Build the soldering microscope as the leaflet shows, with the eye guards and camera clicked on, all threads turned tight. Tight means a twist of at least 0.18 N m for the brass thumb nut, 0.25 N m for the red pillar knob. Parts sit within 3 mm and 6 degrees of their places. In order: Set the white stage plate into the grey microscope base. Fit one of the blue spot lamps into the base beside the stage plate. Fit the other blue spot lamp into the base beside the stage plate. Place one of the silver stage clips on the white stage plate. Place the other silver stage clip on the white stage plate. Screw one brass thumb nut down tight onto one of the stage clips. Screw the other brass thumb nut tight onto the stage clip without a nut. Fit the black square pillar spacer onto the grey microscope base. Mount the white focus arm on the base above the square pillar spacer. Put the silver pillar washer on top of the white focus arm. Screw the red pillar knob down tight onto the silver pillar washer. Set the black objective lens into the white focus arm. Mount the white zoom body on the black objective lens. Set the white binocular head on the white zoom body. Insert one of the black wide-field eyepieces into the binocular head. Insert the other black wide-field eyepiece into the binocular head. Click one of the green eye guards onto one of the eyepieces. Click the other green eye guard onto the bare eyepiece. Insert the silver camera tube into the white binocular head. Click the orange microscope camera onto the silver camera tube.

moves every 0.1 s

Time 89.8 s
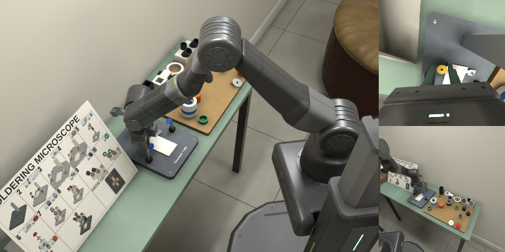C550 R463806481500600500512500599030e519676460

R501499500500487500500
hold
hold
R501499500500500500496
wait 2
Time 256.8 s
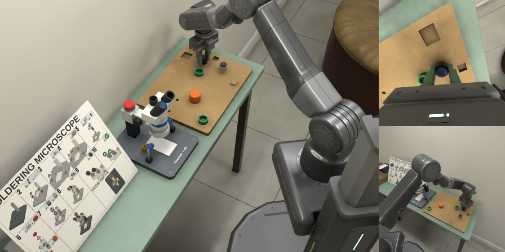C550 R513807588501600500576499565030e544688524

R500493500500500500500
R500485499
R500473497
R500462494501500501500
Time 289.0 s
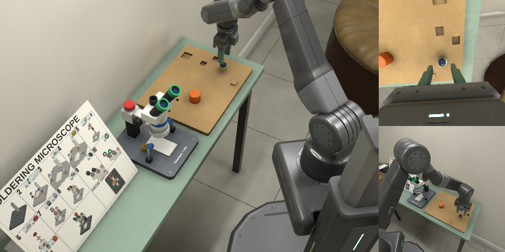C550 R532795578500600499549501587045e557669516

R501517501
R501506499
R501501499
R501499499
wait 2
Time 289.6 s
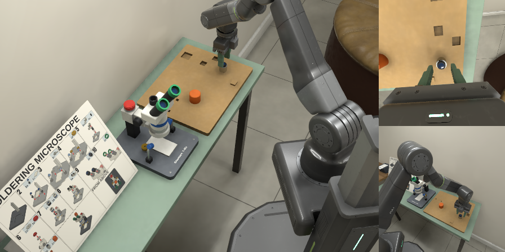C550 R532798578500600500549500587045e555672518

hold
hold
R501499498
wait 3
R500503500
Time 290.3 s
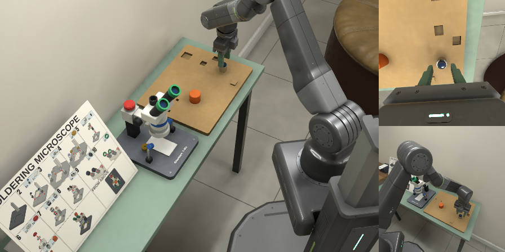C550 R532798578500600500549500587045e555672518

R499508500499500501500
R500514500
R501518499
R501517499
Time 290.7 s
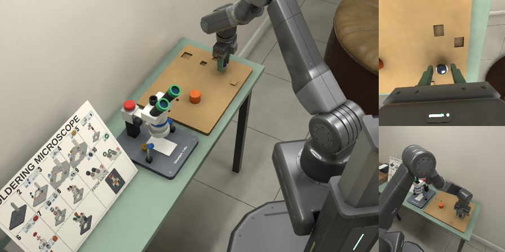C550 R532805578499600499549501587045e554676521

R501511499
R501504500
hold
hold
R501499499500500500478
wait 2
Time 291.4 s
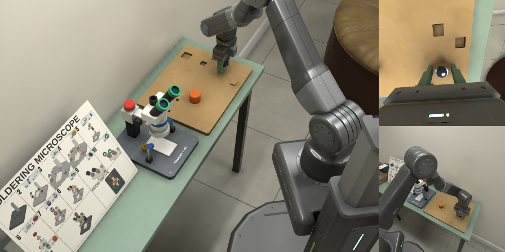C550 R532807578500600499549501587045e553678522

hold
hold
hold
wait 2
R500493499500500500490
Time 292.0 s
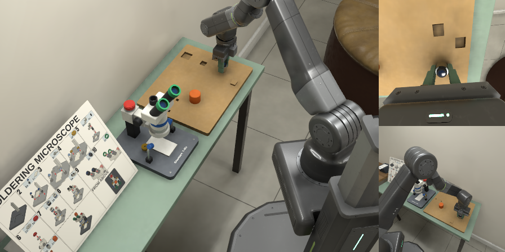C550 R532807578500600499549501587029e553677522

R500485499
R500472498
R498461494
R493456487
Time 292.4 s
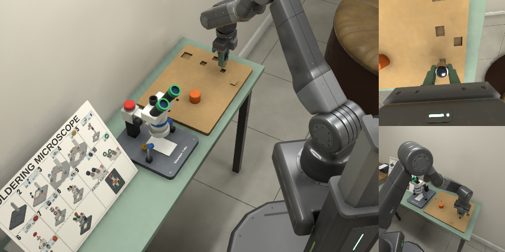C550 R531796577500600499549501587028e556671517

R487457479
R482462472
R478468466
R476474462
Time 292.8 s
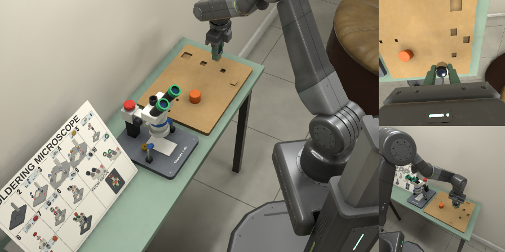C550 R524780565500600499549501587028e557660504

R475477460
R475478460
R475478460
R475478460
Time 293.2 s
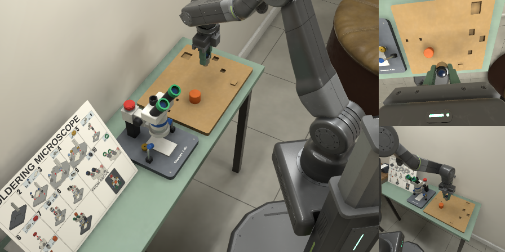C550 R512770548500600500549500587028e557654491

R475478460
R475478460
R475478460
R475478460
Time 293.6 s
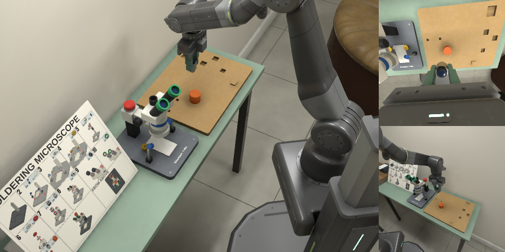C550 R501761530500600500549500587028e557649479

R475478460
R475478460
R475478461
R475478461
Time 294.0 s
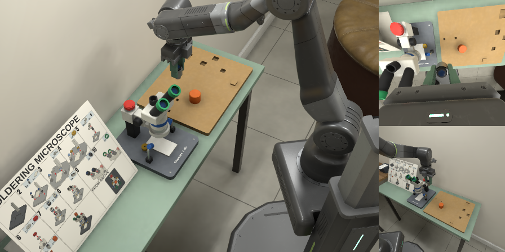C550 R489751513500600500549500587028e558647470

R475478460
R475478460
R475480462
R478490465
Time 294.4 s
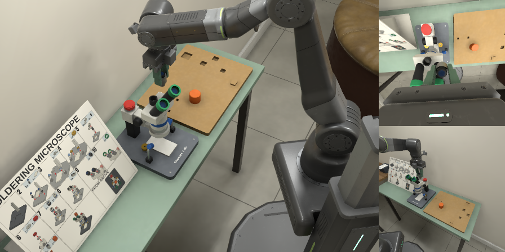C550 R478742496500600500549500587028e556647463

R482502471
R490510483
R497512495
R500507500
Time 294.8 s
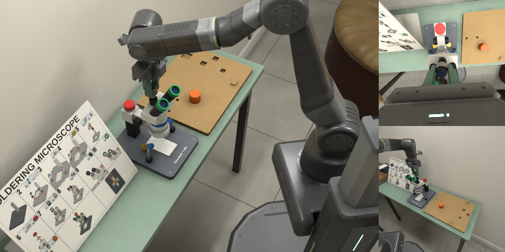C550 R473745487500600499549500587028e553648460

hold
hold
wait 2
R502500501
hold
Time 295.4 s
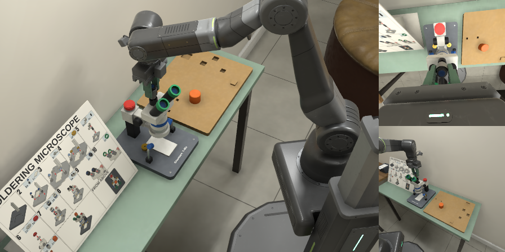C550 R473746487500600499549501587028e552648460

hold
hold
R501501500501501500500
R501503500
R501504500
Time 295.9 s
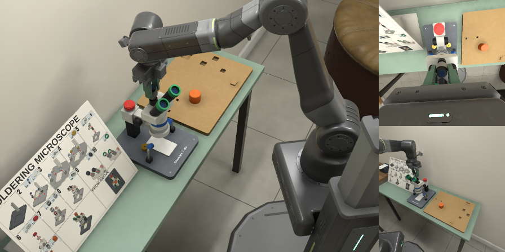C550 R473747487500600500550500587028e552649460

R501504500
R501504500
R501503500
R501501500
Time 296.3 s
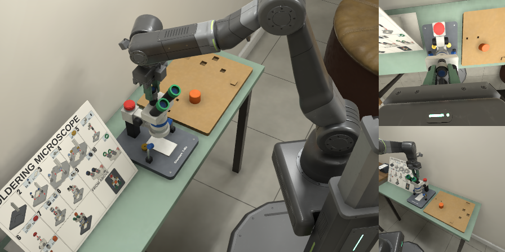C550 R473749487500600500550500587028e551649460

R501500500
hold
hold
R501502500
R501504500
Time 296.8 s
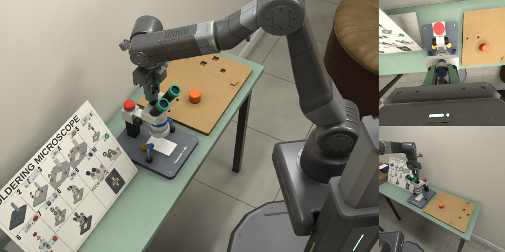C550 R473749487500600500550500587028e551649460

R501505500
R501504500500500500510
R501502500500500500507
hold
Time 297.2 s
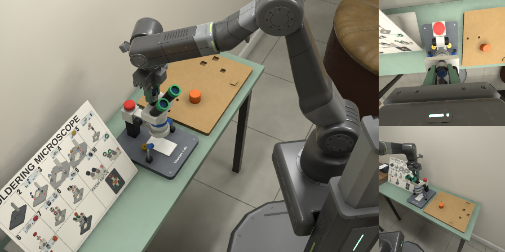C550 R473751487500600500550500587032e550650460

hold
hold
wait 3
R501493500
R501484500
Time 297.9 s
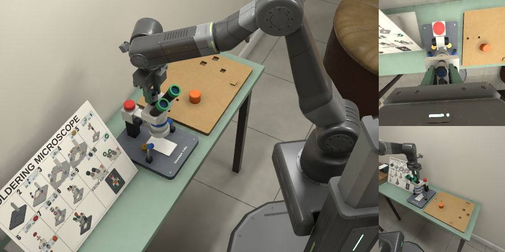C550 R473750487500600500550500587035e551649460

R502471500
R503462504500500500520
R511468516
R519482528
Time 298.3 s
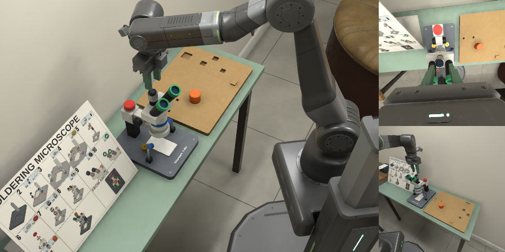C550 R474738489500600500549500587035e557646460

R522505534
R522525535
R522534535
R523535535
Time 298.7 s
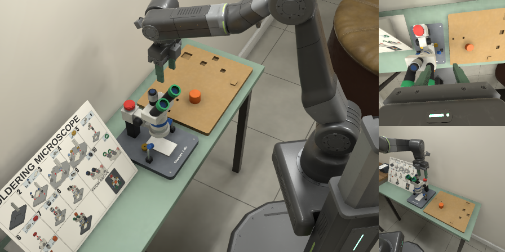C550 R484745506500600500550500587055e558646466

R523534534
R522534534
R522534534
R522535534
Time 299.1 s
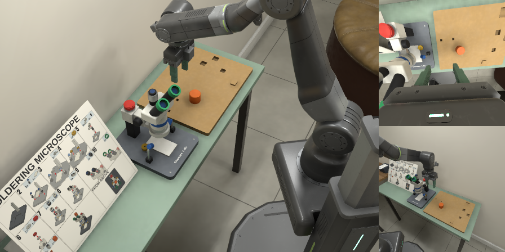C550 R493760521500600500549500587055e555650475

R522535533
R521537531
R518541527
R514545521
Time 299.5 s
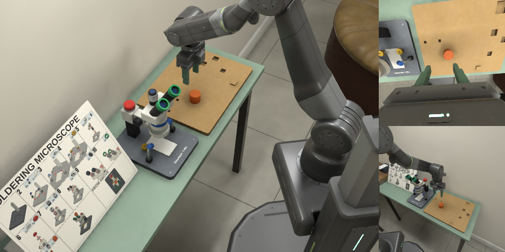C550 R502778535500600500549500587055e549656486

R510545514
R506541508
R503530503
R502519500
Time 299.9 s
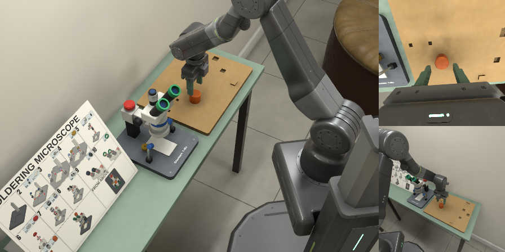C550 R505795539500600500550500587055e542665494

R501508499
hold
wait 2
R501499500
R501500500
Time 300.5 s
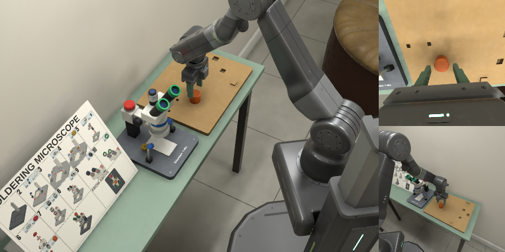C550 R505798539500600500550500587055e541666495

R501503499500499500500
R501508499
R501515499
R501519499
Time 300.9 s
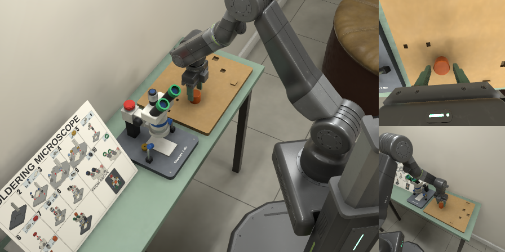C550 R505802539500600500549500587055e539668496

R501516499
R501511499
R501505499
hold
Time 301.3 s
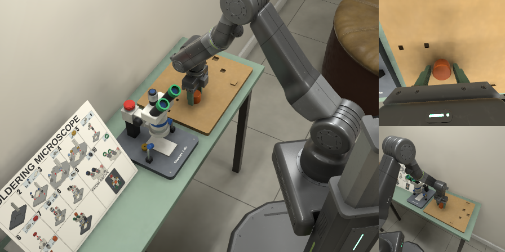C550 R505807539500600500549500587055e536672498

hold
R501499500500500501475
hold
hold
hold
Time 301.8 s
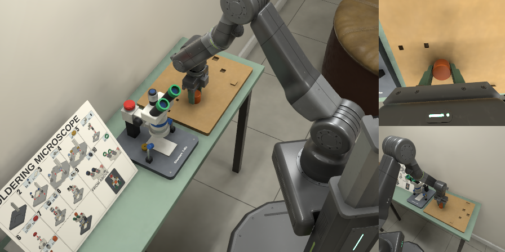C550 R505807539499600500549500587041e536671498

hold
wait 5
R500499498
hold
hold
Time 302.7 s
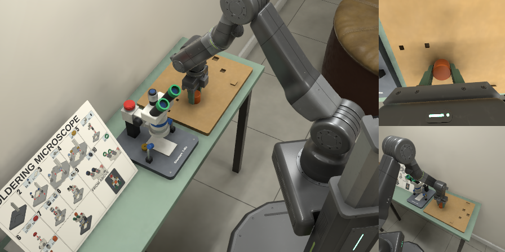C550 R505807539499600500549500587041e536671498

hold
R501492500
R501484499
R499472497
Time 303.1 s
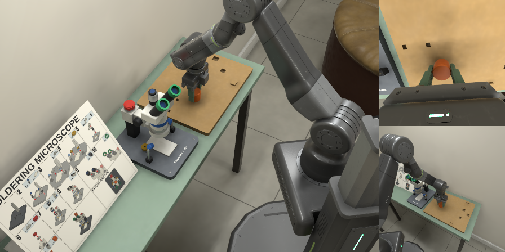C550 R505803539499600500549500587041e538669497

R497461493
R494454488
R491452483
R487455477
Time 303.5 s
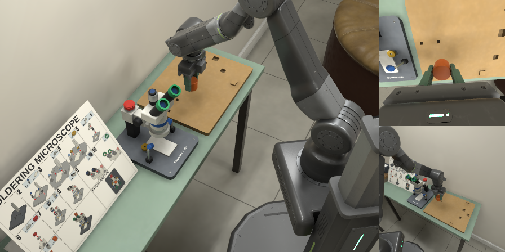C550 R501783533499600500549500587041e546659488

R484458472
R482460470
R482461469
R481462469
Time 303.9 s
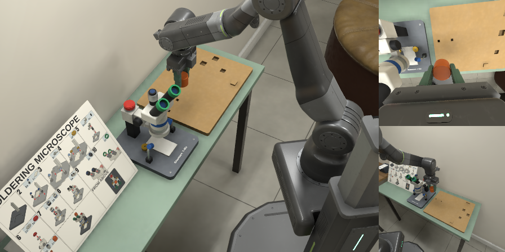C550 R494768521499600500549500587041e552652476

R481463468
R481463468
R482462469
R482462469
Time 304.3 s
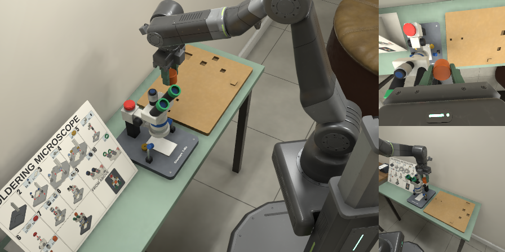C550 R484749506499600500549500587041e556647468

R481462469
R481463468
R482467469
R484486472
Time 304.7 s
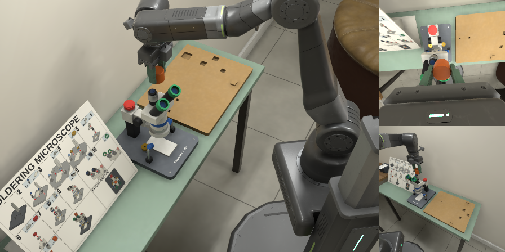C550 R477736493499600500549500587041e558646461

R486506477
R492515487
R498513496
R501507500
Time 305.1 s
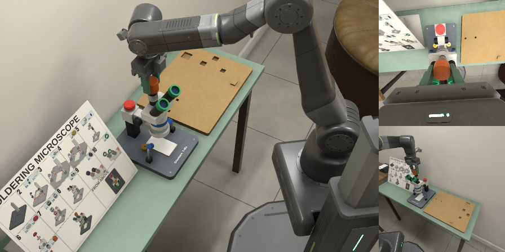C550 R473740487500600500549500587041e555647459

hold
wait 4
R502500501
hold
hold
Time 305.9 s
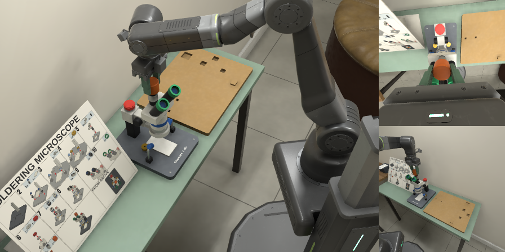C550 R473741487500600500549500587041e555647459

hold
R501501501
R501503501500500499500
R501505500
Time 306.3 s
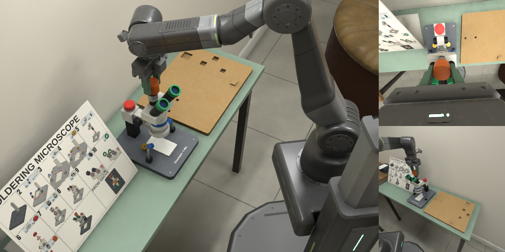C550 R473742487500600500549500587041e554648460

R501504500
R501503500
R501503500
hold
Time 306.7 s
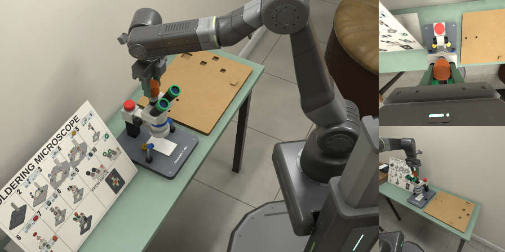C550 R473744487501600500549500587041e553648460

R501500500
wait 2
R501503500
R501507500
R501511500
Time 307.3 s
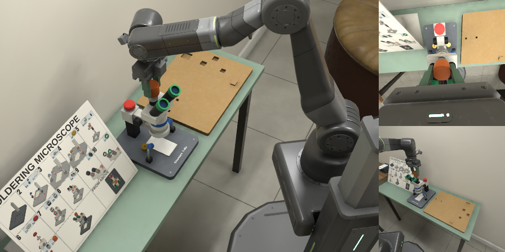C550 R473744487500600500549500587041e553648460

R501514500
R501514500
hold
hold
R501509500
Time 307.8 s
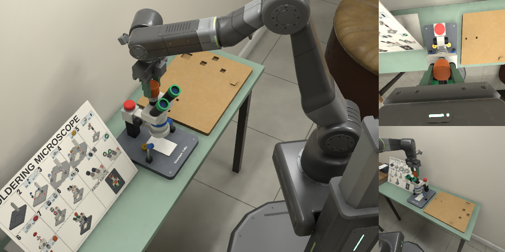C550 R473744487500600500549500587041e553648460

R501503500
R501497500
R502493500
R502492500
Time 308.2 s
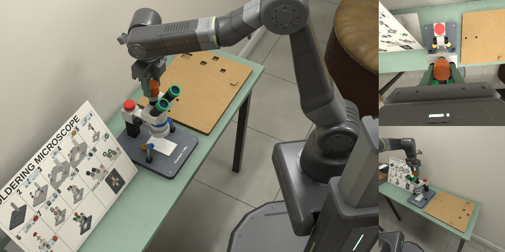C550 R473743487501600500549500587041e553648460

hold
hold
hold
R501501500
